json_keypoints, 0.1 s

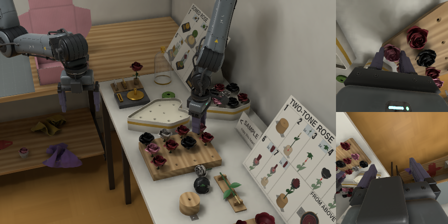R 388 55 261, 0 0 -100, 0 -100 0, 94. L 254 458 69, 0 0 -100, 87 -50 0, 42. Base. Camera 1568 247 1048, -82 6 -57, 7 100 1
{"right": {"points": [388.0, 54.6, 381.0, 388.0, 111.6, 261.0, 388.0, -2.4, 261.0]}, "left": {"points": [254.0, 457.4, 188.5, 280.6, 442.4, 68.4, 226.8, 473.5, 68.7]}, "base": [0.0, 0.0, 0.000]}

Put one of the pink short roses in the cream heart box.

{"left": {"points": [253.8, 457.2, 194.6, 277.1, 444.4, 74.5, 230.3, 471.4, 74.7]}, "base": [-0.2, -0.3, 0.000]}
